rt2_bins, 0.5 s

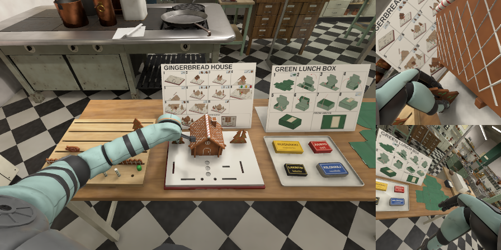R 395 -385 1277, -1 0 -100, 91 -42 -1, 81, tips 13 -10 103, 18 89 104, 3 90 105. L 525 258 905, 3 2 -100, -95 -32 -3, 13, tips 12 -26 105, 18 -52 105, 3 -52 106. Base. Camera 85 30 1487, 65 27 -71, 37 -93 -1

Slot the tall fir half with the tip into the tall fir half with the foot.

0 128 128 128 128 128 128 0 128 128 128 128 128 128 128 128 128 128 128 145 128 128 128 182 129 132 128 128 124 128 128 125 128 128 128 128
